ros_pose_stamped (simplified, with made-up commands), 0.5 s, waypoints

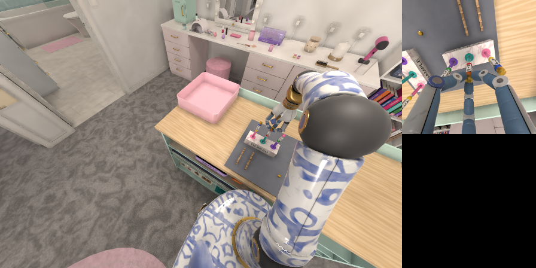R 522 111 190, 0 0 -100, 73 69 0, 10, tips 0 -13 146, 12 6 146, -11 6 147. Base. Camera -1 190 715, 47 31 -83, 55 -83 0
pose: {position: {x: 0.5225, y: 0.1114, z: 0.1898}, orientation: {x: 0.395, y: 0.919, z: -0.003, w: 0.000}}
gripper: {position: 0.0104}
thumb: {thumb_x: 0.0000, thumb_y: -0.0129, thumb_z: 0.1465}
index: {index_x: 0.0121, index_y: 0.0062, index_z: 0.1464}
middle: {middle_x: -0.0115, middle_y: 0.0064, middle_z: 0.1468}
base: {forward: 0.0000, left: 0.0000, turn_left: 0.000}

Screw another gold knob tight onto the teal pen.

pose: {position: {x: 0.5230, y: 0.1113, z: 0.1895}, orientation: {x: 0.838, y: 0.545, z: -0.001, w: -0.004}}
gripper: {position: 0.0000}
thumb: {thumb_x: 0.0000, thumb_y: -0.0109, thumb_z: 0.1459}
index: {index_x: 0.0081, index_y: 0.0047, index_z: 0.1446}
middle: {middle_x: -0.0080, middle_y: 0.0039, middle_z: 0.1449}
base: {forward: 0.0000, left: -0.0001, turn_left: 0.000}
